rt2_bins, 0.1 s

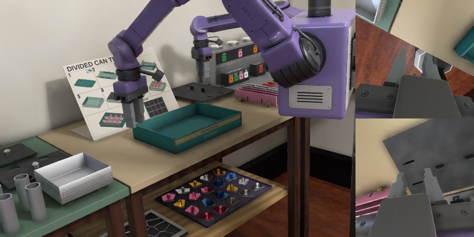R 599 -421 919, -1 1 -100, 84 -54 -1, 35. L 499 304 963, 0 0 -100, -7 -100 0, 32. Base. Camera -130 1225 1335, 45 -84 -32, -89 -44 -9

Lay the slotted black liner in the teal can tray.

0 134 118 127 128 128 136 160 128 128 128 128 128 128 169 128 128 128
